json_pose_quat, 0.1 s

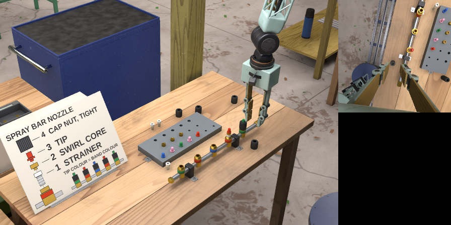R 608 106 155, 1 0 -100, 79 -62 0, 42. Base. Camera 890 1667 1248, 3 -82 -57, -100 -4 0
{"arm": {"position": [0.608, 0.106, 0.155], "rotation": [0.001, -0.899, -0.438, -0.004], "gripper": 0.042}, "base": [0.000, 0.000, 0.000]}

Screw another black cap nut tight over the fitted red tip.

{"arm": {"position": [0.597, 0.103, 0.136], "rotation": [-0.002, -0.814, -0.581, -0.002]}}
